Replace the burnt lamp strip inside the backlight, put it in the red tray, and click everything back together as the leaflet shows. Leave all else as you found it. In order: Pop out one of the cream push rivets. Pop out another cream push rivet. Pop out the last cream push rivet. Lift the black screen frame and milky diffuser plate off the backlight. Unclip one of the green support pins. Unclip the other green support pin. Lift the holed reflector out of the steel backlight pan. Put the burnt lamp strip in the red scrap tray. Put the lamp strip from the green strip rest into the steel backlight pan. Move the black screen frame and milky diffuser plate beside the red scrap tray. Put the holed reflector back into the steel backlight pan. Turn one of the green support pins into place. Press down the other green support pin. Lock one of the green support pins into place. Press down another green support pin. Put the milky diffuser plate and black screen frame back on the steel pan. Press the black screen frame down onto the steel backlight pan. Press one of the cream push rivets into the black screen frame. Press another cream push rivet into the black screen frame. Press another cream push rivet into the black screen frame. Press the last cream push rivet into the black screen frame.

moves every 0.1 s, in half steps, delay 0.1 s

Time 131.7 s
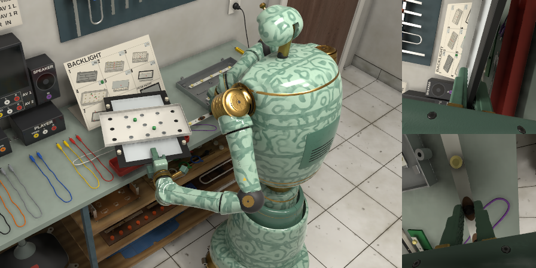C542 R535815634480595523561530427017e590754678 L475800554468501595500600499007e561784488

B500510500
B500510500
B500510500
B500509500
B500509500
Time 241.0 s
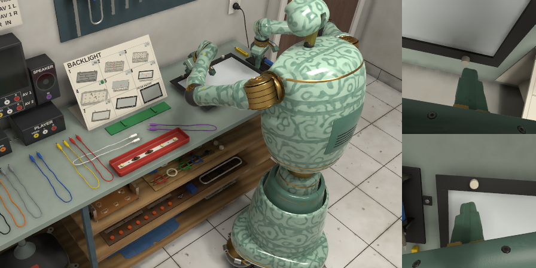C542 R591804712502600501447501415000e662747714 L505806698462582542426500432000e514767604

R507492470500536503500
R507494473500534503500
R506496483499522501500
hold
hold
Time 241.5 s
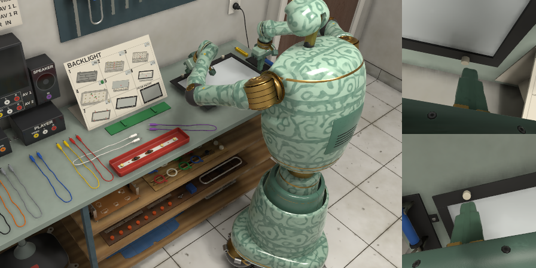C542 R592802706500600500426500433000e664745715 L505806698461582541426500432000e514767604

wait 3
L500498497
hold
L500498497
hold
hold
R503536503 L481522530
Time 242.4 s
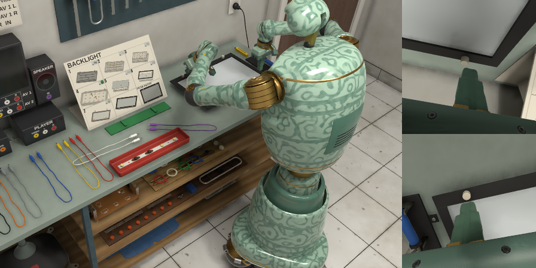C542 R592802706500600500426500433000e664745715 L505806698462583541426500432000e514767604

R506568509 L464542555
R506564509 L470544546
R503540503 L484532521
R503524497 L496524504
R501520499 L500524500
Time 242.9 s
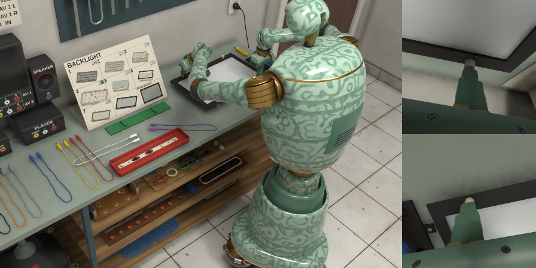C542 R593814707500600500426500432000e665751713 L499814706462583541427499432000e520766611

R500520500 L501532499
R500528500 L499538499
R500528500 L500540500
hold
hold
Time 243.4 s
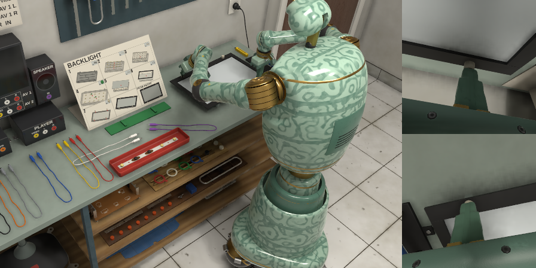C542 R593815707499600501426500432000e665753713 L499815706460581543426500432000e521766611

R500506500 L500512500
R500486500499500499533 L500490500494500494533
R500482500 L501484499
hold
hold
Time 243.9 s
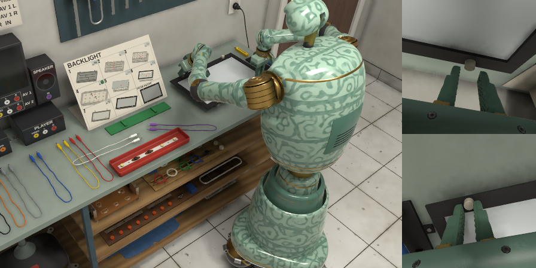C542 R593814707500600501426500432030e665751714 L499814706462583541426500432033e520766611

R500502500 L500502500
R500516500 L500516500
R501528499 L501528499
R501522499 L500522497
hold
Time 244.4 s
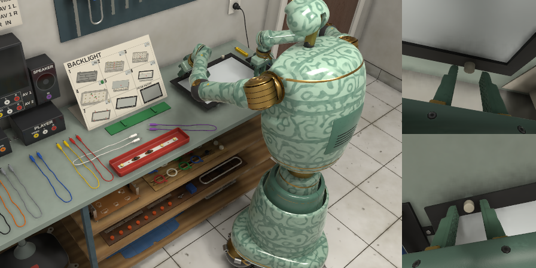C542 R593816707500600501426500432033e665753713 L499816706462583541426500432033e521767611

hold
R501498499500500500467 L500498500501500501467
R500498500 L500498500
R500494500 L500496500
L499494499
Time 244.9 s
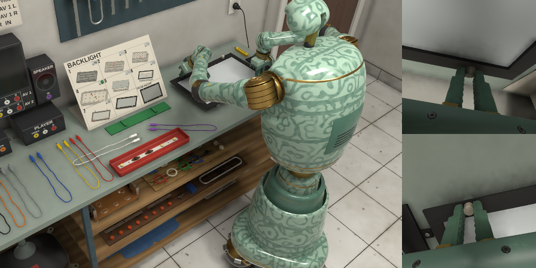C542 R593817707500600500426500432014e665753713 L499817706461582542426500432014e521767611

hold
L499494499500500500500
hold
hold
R500498500 L499498499
